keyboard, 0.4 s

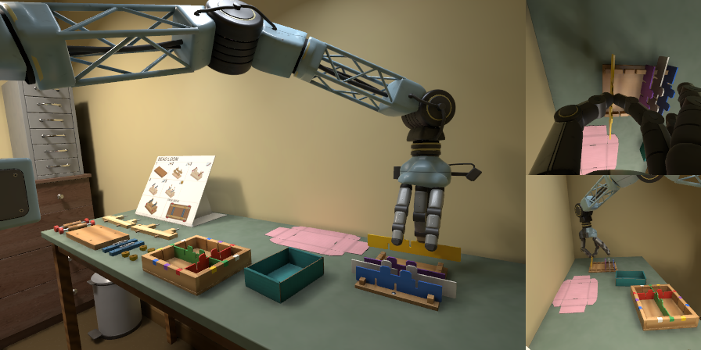R 355 232 623, -7 99 -9, -61 -11 -78, 0, tips 0 -12 175, 30 111 168, 0 8 178, -30 110 168. Base. Camera 1122, -1 13 99, 100 5 0

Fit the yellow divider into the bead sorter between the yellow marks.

> a66 r43 w6 q21 index 0 -10 5 ring 0 -9 5
